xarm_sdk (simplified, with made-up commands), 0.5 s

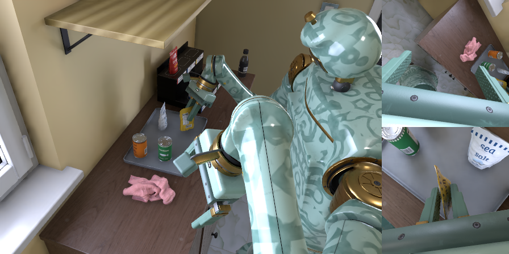R 443 -309 898, 40 30 -87, 59 -81 0, 19. L 403 257 1159, 40 -18 -90, 29 -91 30, 110. Base. Camera 403 632 1609, 2 -78 -63, -100 -7 5
right.set_servo_cartesian([443.3, -308.8, 898.1, -179.7, -29.8, 36.2])
right.set_gripper_position(145)
left.set_servo_cartesian([402.8, 257.5, 1158.8, 161.3, -18.1, 23.4])
left.set_gripper_position(850)
base.move(0.0, 0.0, 0.0)

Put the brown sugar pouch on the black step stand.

right.set_servo_cartesian([439.8, -347.2, 959.2, -179.6, -30.1, 14.6])
right.set_gripper_position(123)
left.set_servo_cartesian([402.9, 257.6, 1158.7, 161.3, -18.1, 23.4])
base.move(0.0, -0.1, 0.0)
